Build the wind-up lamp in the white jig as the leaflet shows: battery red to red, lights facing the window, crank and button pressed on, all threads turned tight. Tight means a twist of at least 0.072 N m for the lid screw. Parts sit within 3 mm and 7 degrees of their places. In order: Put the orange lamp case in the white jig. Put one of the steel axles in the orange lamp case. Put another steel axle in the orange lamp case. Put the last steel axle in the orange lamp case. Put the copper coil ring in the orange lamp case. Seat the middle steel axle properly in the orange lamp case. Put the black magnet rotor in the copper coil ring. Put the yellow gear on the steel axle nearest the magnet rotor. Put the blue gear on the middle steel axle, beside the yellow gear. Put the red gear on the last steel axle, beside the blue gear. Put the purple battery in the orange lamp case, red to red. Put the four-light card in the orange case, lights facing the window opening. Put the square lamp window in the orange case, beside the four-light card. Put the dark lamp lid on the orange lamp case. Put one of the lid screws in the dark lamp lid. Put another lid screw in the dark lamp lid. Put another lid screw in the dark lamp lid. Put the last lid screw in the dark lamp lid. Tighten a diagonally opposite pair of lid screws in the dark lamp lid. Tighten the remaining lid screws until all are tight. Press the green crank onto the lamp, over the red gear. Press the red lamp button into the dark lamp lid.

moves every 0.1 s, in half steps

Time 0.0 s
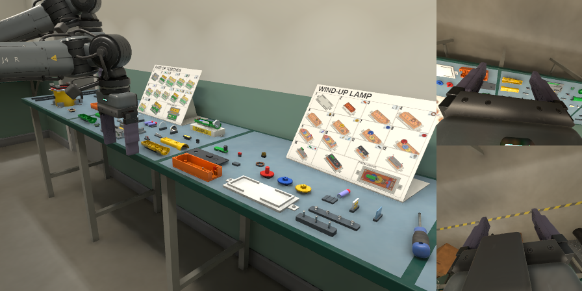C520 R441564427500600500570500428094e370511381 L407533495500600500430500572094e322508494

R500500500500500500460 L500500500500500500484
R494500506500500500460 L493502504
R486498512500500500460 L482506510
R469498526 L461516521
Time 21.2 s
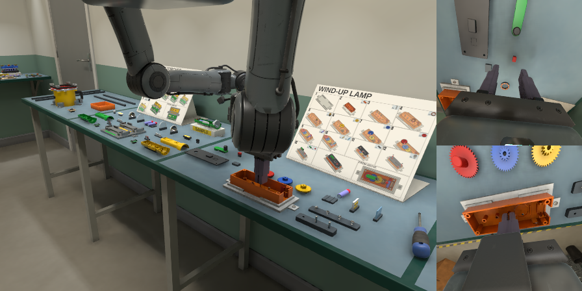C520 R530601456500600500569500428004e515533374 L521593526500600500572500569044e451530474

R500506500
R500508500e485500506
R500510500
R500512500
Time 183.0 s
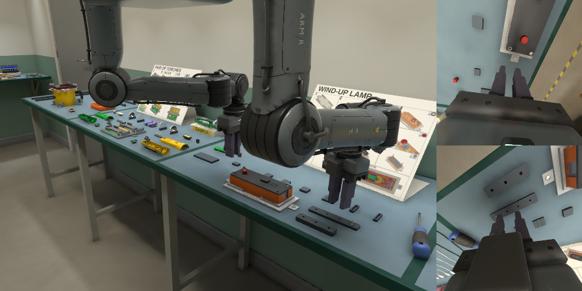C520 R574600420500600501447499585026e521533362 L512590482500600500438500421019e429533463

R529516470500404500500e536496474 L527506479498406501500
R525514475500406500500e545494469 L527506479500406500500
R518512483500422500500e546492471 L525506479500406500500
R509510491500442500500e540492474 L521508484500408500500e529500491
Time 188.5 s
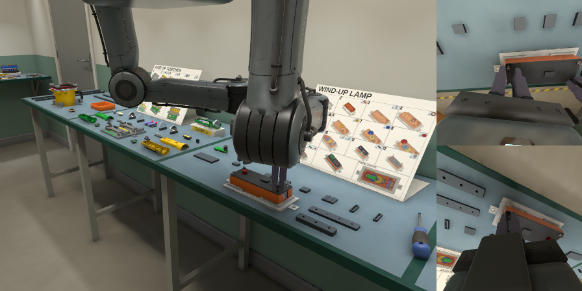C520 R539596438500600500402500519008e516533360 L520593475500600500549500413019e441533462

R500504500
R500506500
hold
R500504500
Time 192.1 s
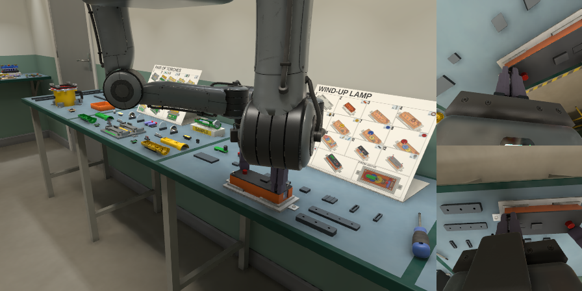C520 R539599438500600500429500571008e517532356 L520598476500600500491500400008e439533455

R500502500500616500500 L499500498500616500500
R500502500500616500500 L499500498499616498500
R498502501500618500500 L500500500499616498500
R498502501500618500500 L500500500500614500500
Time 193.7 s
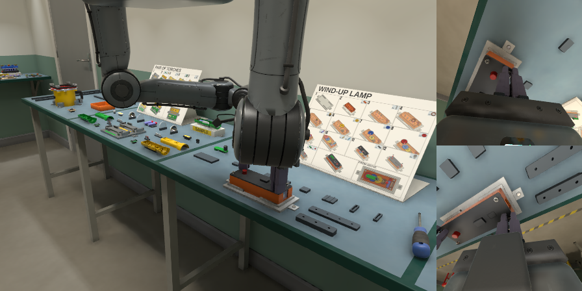C520 R539599438500600500533500406008e514532359 L520599476501600500551500586008e436533461

R500500500500616500500 L498500501501614502500
R500500500500616500500e492500518 L498500501501616502500
R499500498500616500500e495500507 L498500501500616500500e518496520
R500500500500616500500e501500502 L499500503500616500500e508498507
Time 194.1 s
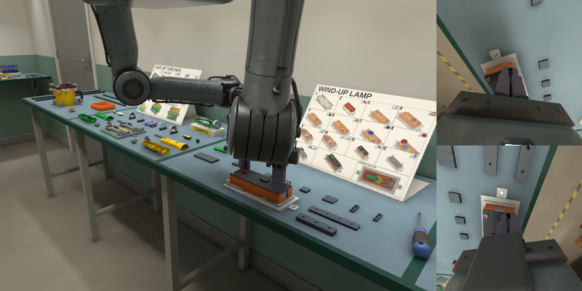C520 R539599438500600500457500410008e512533363 L520598476501600500597499525008e440533466

R499502498498614501500e502500499 L498500501501614502500e504500503
R500500500498614501500e500500500 L500500500501614502500e502500499
R500500500499616498500e502500499 L501500502500616500500e499500498
R502500499499616498500e502500499 L500500500500616500500e500502500
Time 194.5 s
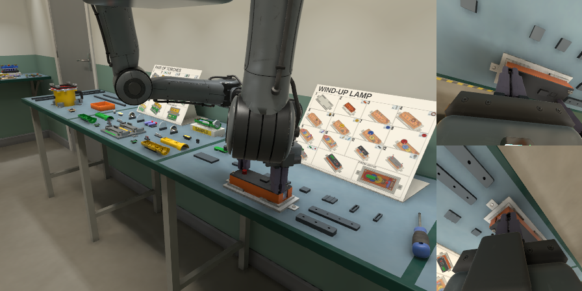C520 R539599438500600500403500477008e512533364 L520599476500600500580500440008e441532466

R502500499500616500500e502502499 L500500500500616500500e500502500
R500500500500608500500e501500497 L501500502500608500500e499502498
R500500500500568500500 L500500500500566500500
L500500500500522500500
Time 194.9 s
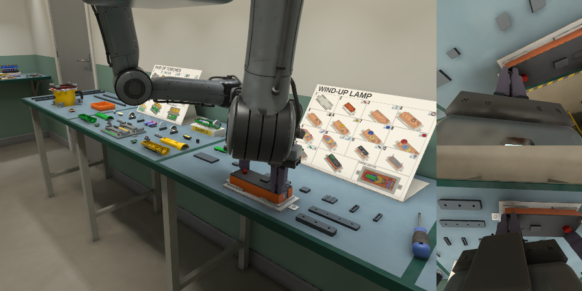C520 R539599438500600500418500557008e512533364 L520599476500600500509500400008e441532466

hold
R500500500500500500500 L500500500
R500500500500500500510 L500500500500500500510
R500500500500500500507 L500500500500500500507
hold
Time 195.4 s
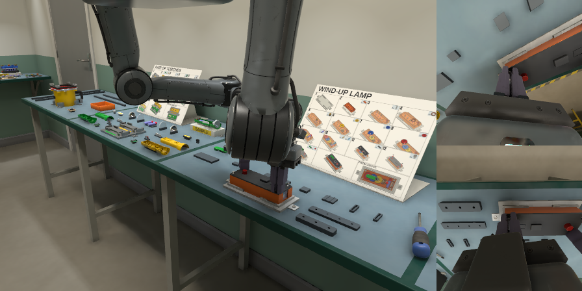C520 R539599438500600500419500559008e512533364 L520599476500600500507500400008e441532467

hold
hold
hold
R500500500500492500500 L500500500500492500500
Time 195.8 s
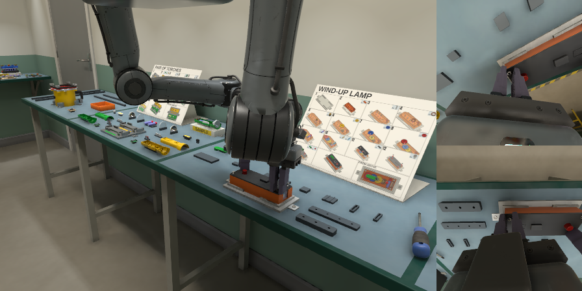C520 R539599438500600500419500559015e512533364 L520599476500600500507500400015e441532467

R500500500500450500500 L500500500500450500500
R499500498500406500500 L500500500500406500500
R498500496500388500500 L498500496500388500500
R500498500500386500500 L499500498502384499500
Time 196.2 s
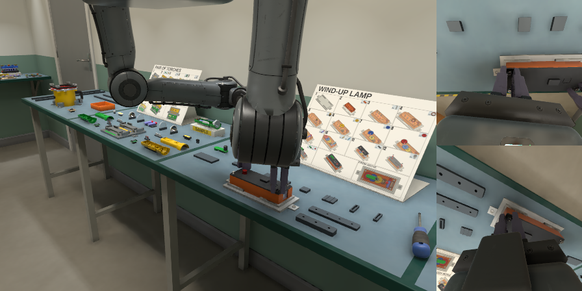C520 R539599438500600500401500513015e514532359 L520599476500600500553500415015e438533462

R501498502500386500500 L500500500502384499500
R501500502501384502500 L501500502500384500500
R499500498501384502500 L500500500500386500500
R500500500501384502500 L499500498502386499500
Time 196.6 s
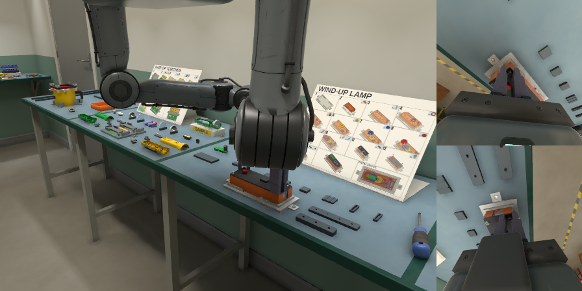C520 R539599438500600500436500423015e515532354 L520599476500600500600500500015e434533459

R500500500500386500500 L500500500502386499500
R498500501502386499500 L501500502500384500500
R500500500501384502500 L502500499500384500500
R500500500501384502500 L501500497500384500500
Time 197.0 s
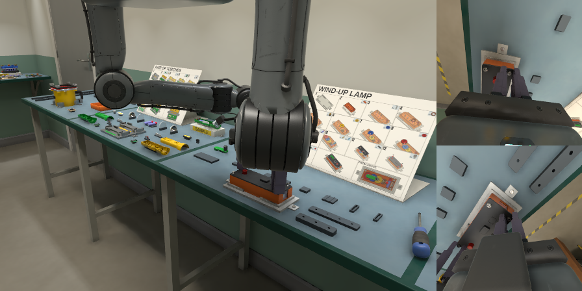C520 R539599438500600500520500402015e515531352 L520599476500600500562500578015e432533457

R501500502500386500500 L499498503500386500500
R500500500500386500500 L501498502500386500500
R500498500500384500500 L502500499500384500500
R500498500500384500500 L500500500501384502500
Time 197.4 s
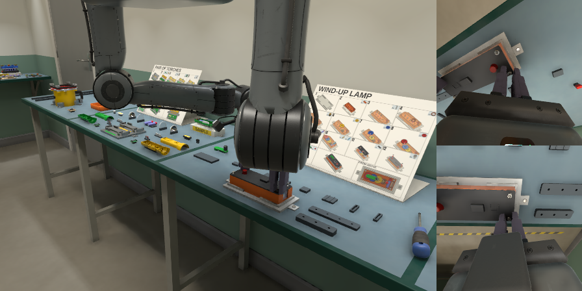C520 R539599438500600500589500454015e516531352 L520598476500600500478501598015e432533456

R501500502500384500500 L498500501501384502500
R501500502500384500500e507504521 L501500502500384500500e523500497
R500500500498386501500 L500500500500386500500
R500500500498386501500 L502500499500386500500
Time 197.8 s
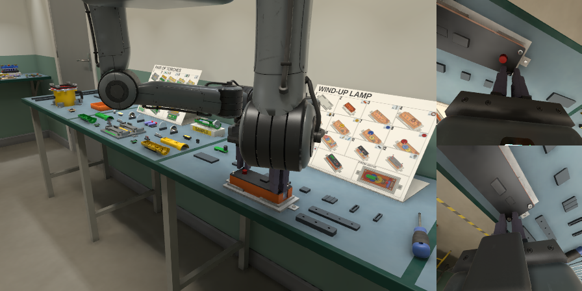C520 R539599438501600500595499530015e518532356 L520599476500600500415500553015e437533455

R497500499501384502500 L501500502501384502500
R500500500501384502500 L500500500501384502500
R500500500500384500500 L500500500500384500500
R498500501500384500500e514500513 L500500500500386500500e515496490
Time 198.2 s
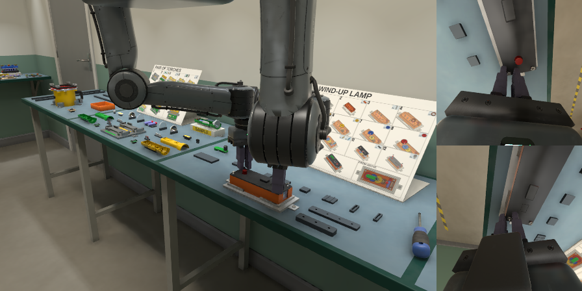C520 R539599438500600501525499597015e522533360 L520598476500600500410500457015e443533452

R500500500500386500500e499500503 L499500498501386502500e503498501
R497502499500386500500e496500500 L496502500501384502500e500500504
R500500500500384500500e497500499 L500500500500384500500e502500499
R502498499500384500500e498500501 L500500500500384500500e501500497
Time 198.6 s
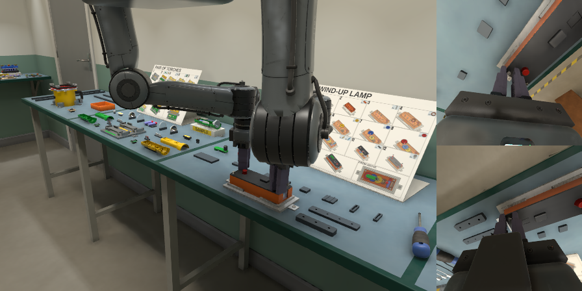C520 R539599438500600500450500587015e522533361 L520599476500600500466500406015e444533452

R500500500500384500500e497500499 L500500500500384500500e497500499
R500500500500392500485e500500500 L500500500500392500485e496502502
R498500501500434500500 L500500500500434500500
R500500500500478500500 L500500500500478500500
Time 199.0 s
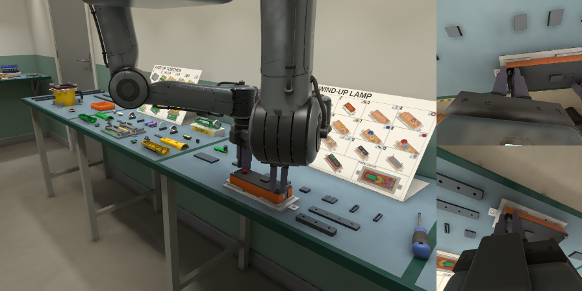C520 R539599438500600500402500521015e522533361 L520599476500600500548500412015e444532452

R502500499
R500500500500500500500 L500500500
R500500500
R500500500500508500500 L500500500500508500500
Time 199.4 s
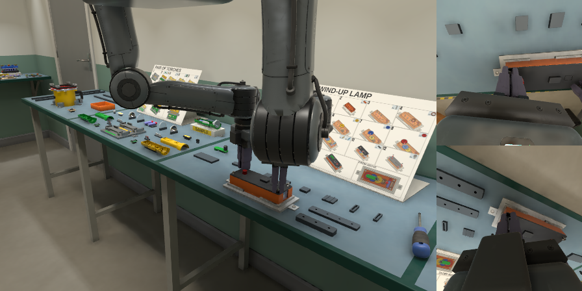C520 R539599438500600500402500519008e522533361 L520599476500600500549500413008e444532452

R500500500500550500500 L500500500500550500500
R500500500500594500500 L500500500500594500500
R497500499500612500500 L498500501500612500500
R498500501500616500500 L498500501500616500500
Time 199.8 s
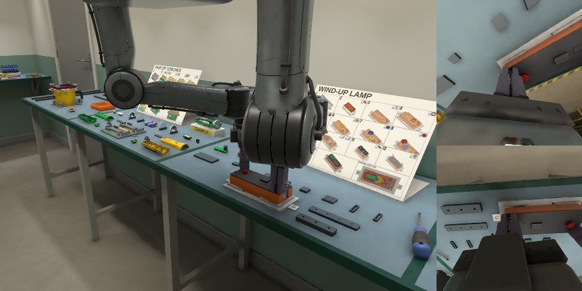C520 R539599438500600500422500563008e518532358 L520599476500600500502500400008e439533455

R500500500500616500500 L500500500499616498500
R500500500499614498500 L500500500499614498500
R500500500499614498500 L500500500500614500500
R500500500500616500500 L500500500500616500500
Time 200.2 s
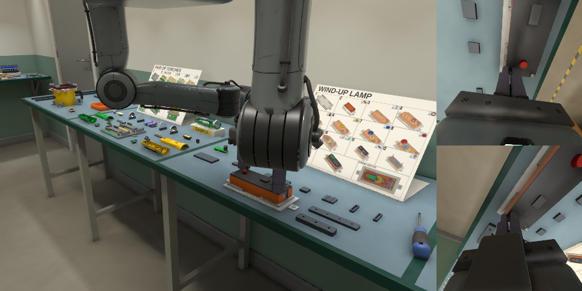C520 R539599438500600500511500599008e516532354 L520599476500600500417500445008e434533456

R500500500500616500500 L499500498500616500500
R500500500500614500500 L499500498500614500500
R500500500500616500500 L499500498500614500500
R500500500500616500500 L499500498500616500500
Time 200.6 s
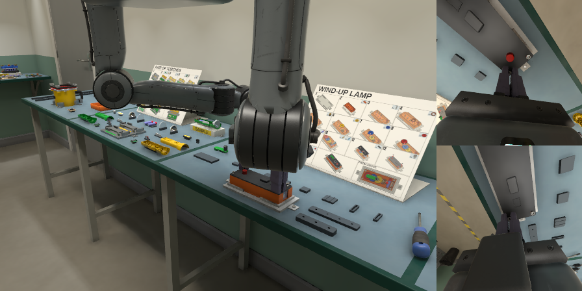C520 R539599438500600500578500562008e515531352 L520599476500600500402500520008e432533457

R500500500500614500500 L499500498498616501500
R500500500500614500500 L499500498498616501500
R500500500498616501500 L500500500500616500500
R500500500498616501500 L500500500500614500500
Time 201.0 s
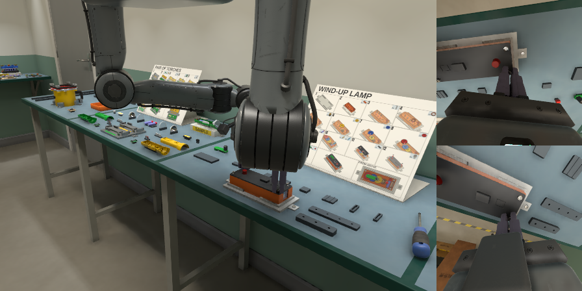C520 R539599438500600500594500467008e515531353 L520599476500600500465500594008e432533458

R500500500500616500500 L498500501500614500500
R499500498500616500500 L498500501501616502500e520500516
R499500498500616500500e502504524 L498500501501616502500
R500500500499614498500 L498500501500614500500
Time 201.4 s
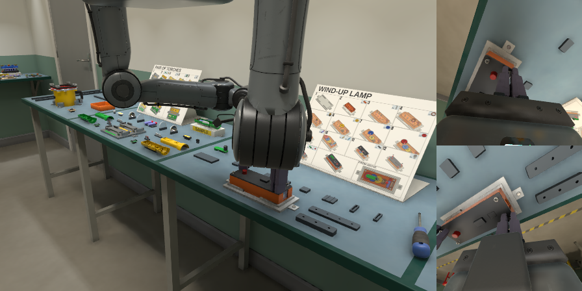C520 R539599438499600500543500410008e514532356 L520599476500600500541500591008e436533461

R500500500499614498500 L498500501500616500500
R500500500500616500500 L498502501500616500500
R500500500500616500500 L499502503500614500500
R500500500500614500500e495500516 L499500503501614502500e512496518
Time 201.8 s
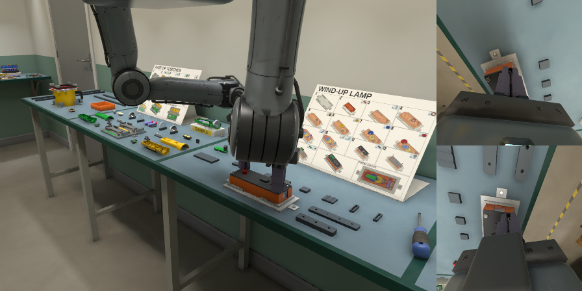C520 R539599438500600500447500415008e513533363 L520599476500600500599500514008e441533466

R502500499500614500500e498500501 L498500501501616502500e502500504
R499500498500616500500e499500498 L498500501500616500500e499500498
R499500498500616500500e501500497 L499500503500616500500e496502497
R502500499500616500500e502500499 L500500500500614500500e498500501
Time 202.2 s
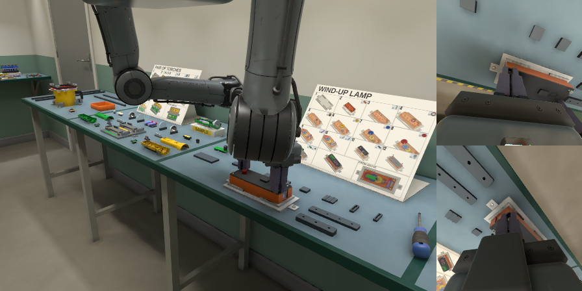C520 R539599438500600500401500488008e513533363 L520599476500600499573500431008e441532466

R500500500500616500500e502500499 L500500500500614500500e499500503
R500500500500608500500e501500502 L501500502500608500500e497500499
R499500498500566500500 L500500500500566500500
R500500500500522500500 L500500500500522500500
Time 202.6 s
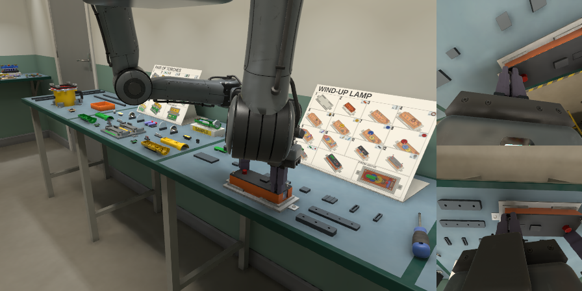C520 R539599438500600500418500558008e512533364 L520599476500600500509500400008e441532466

hold
hold
R500500500500500500510 L500500500500500500510
R500500500500500500507 L500500500500500500507
hold
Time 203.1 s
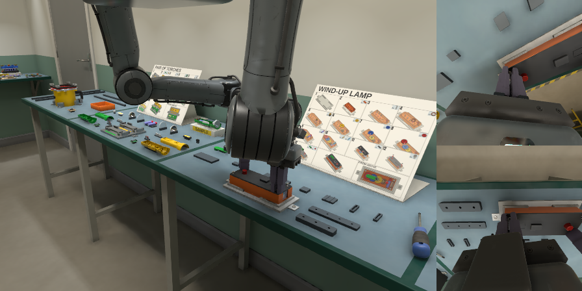C520 R539599438500600500419500559008e512533364 L520599476500600500507500400008e441532467

hold
hold
hold
R500500500500486500500 L500500500500486500500
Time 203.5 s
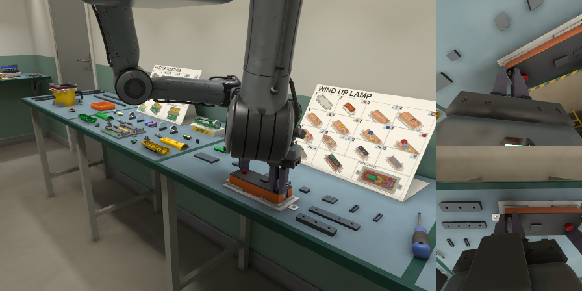C520 R539599438500600500418500558015e512533364 L520599476500600500509500400015e441532467

R500500500500440500500 L500500500500440500500
R501500497500400500500 L502500499500400500500
R501500497500386500500 L501500497500386500500
R500500500500384500500 L500500500502384499500
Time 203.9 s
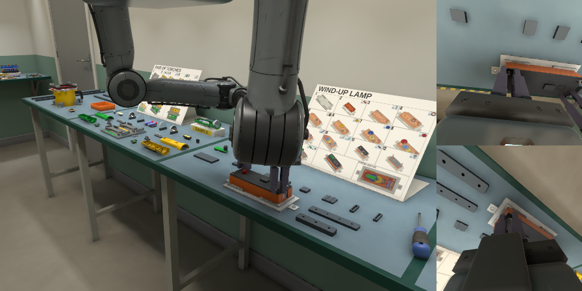C520 R539599438500600500401500487015e514532359 L520599476500600499574500433015e438533462

R499500503501384502500 L498500501502384499500
R500500500501386502500 L498500501500386500500
R499500498500386500500 L500500500500386500500
R500498500500384500500 L502500499502384499500
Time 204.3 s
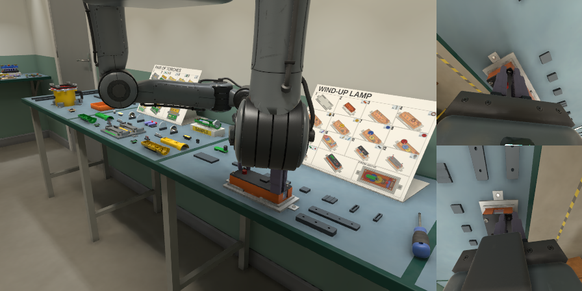C520 R539599438500600500439500421015e515532354 L520599476500600499600500504015e434533459

R501498502500384500500 L500500500502384499500
R498500501501386502500 L500500500500386500500
R499500498501386502500 L500500500500384500500
R500500500500384500500 L500500500500384500500
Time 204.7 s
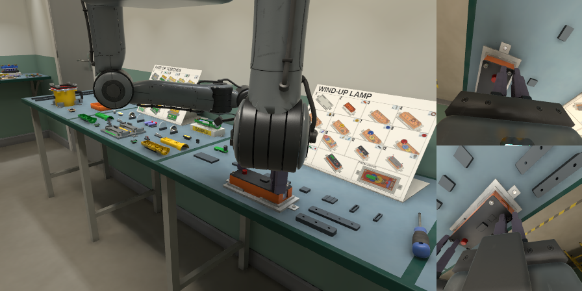C520 R539599438500600500534500406015e515531352 L520599476500600500549500587015e432533457

R501500502500384500500 L500500500500384500500
R501500502501384502500 L502498499500386500500
R498500501501384502500 L500500500500386500500
R500500500500386500500 L500500500500384500500
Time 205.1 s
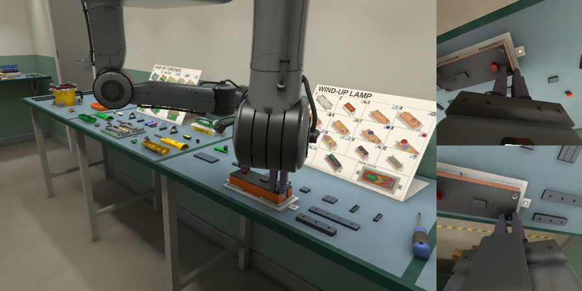C520 R539599438500600500591500458015e515531353 L520599476500600500474500596015e432533456

R500500500500386500500 L501500502501384502500
R500500500500384500500 L501500502501384502500e526500497
R500500500500384500500 L500500500500386500500
R502500499500384500500e516506525 L501500497500386500500
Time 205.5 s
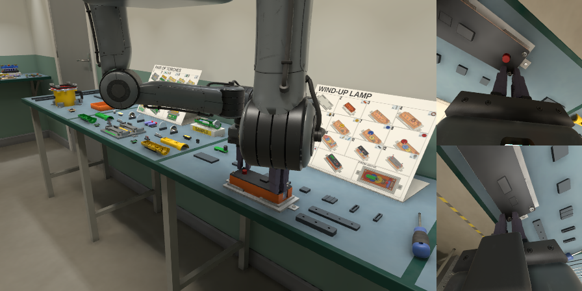C520 R539599438500600500589500545015e517532355 L520599476500600500408500540015e437533455

R500500500500386500500 L500500500500384500500
R499500503500386500500 L501500502500384500500
R500500500498384501500e514502522 L498500501501386502500e527496492
R502500499498384501500e506502515 L500500500501386502500e517498498
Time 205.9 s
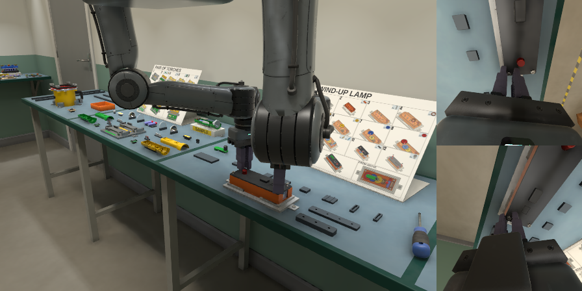C520 R539599438501600500510500599015e522533360 L520599476500600500417500444015e443533452

R498500501500386500500e501500506 L500500500500384500500e504500500
R497500499500384500500e497500499 L497500499500384500500e498500501
R497500499500384500500e496500500 L498500501500384500500e500500500
R500500500500384500500e498500501 L501500502500384500500e502500499
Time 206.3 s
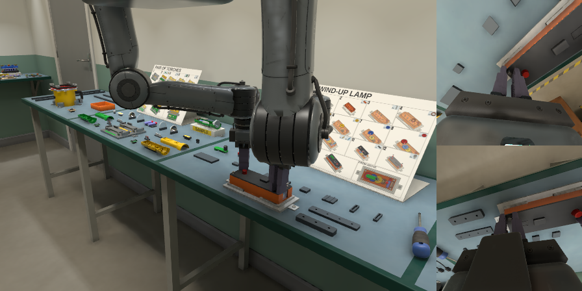C520 R539599438500600500429500570015e522533361 L520599476500600500493500400015e444533452

R501500502500384500500e498500501 L502500499500384500500e498500501
R500500500500400500485e499500503 L500500500500400500485e496500502
R500500500500442500500 L497500499500444500500
L500500500500482500500
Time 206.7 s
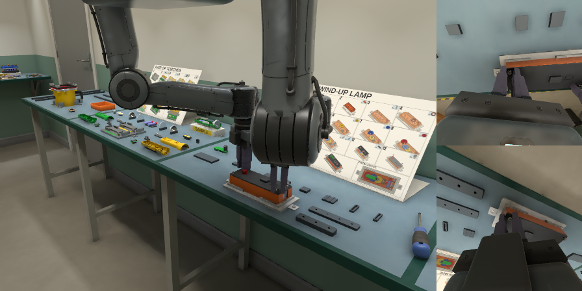C520 R539599438500600500402500519015e522533361 L520599476500600500549500413015e444533452

R500500500
hold
hold
R499500498500514500500 L498500501500516500500
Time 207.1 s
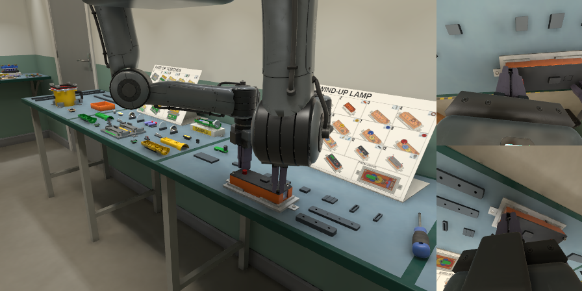C520 R539599438500600500402500521008e522533361 L520599476500600500548500412007e444533452

R500500500500560500500 L500500500500560500500
R500500500500600500500 L498500501500598500500
R498500501500614500500 L498500501500614500500
R500500500500616500500 L500500500500618500500
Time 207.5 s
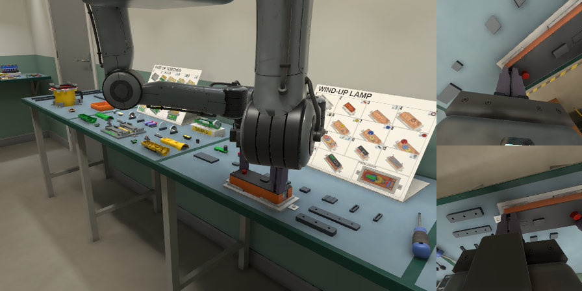C520 R539599438500600500442500582008e518533358 L520599476500600500476500403007e439533455

R500500500500614500500 L500500500500616500500
R500500500500614500500 L499500498500614500500
R500500500500616500500 L499500498500616500500
R500500500500616500500 L500500500500616500500
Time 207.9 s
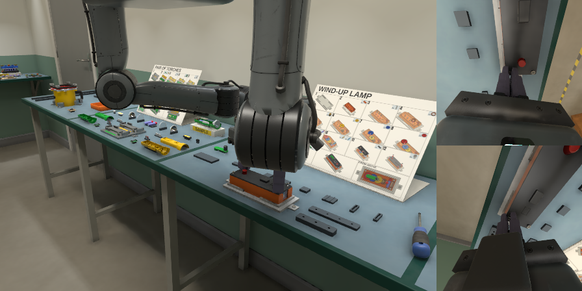C520 R539599438500600500527500596008e516532354 L520599476500600500409500459007e434533456

R500500500500614500500 L500500500500616500500
R500500500500614500500 L500500500500616500500
R500500500500616500500 L500500500498614501500
R500500500500616500500 L500500500498614501500
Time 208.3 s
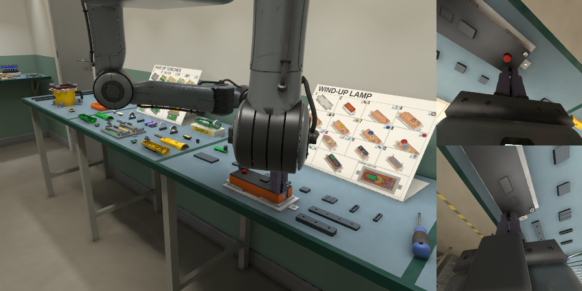C520 R539599438500600500592500539008e515531352 L520599476500600500411500545007e432533457

R500500500500614500500 L500500500500614500500
R500500500498614501500 L500500500500616500500
R500500500498616501500 L500500500500616500500
R500500500500616500500 L500500500500614500500
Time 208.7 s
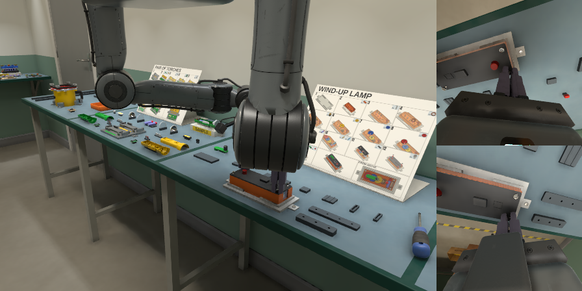C520 R539599438500600500588500452008e515532353 L520599476500600500480500598007e432533458

R500500500500616500500 L500502500500616500500e517498514
R500500500500614500500 L500502500500616500500
R500500500500616500500e501504527 L500502500500616500500
R500500500500616500500 L500502500500614500500
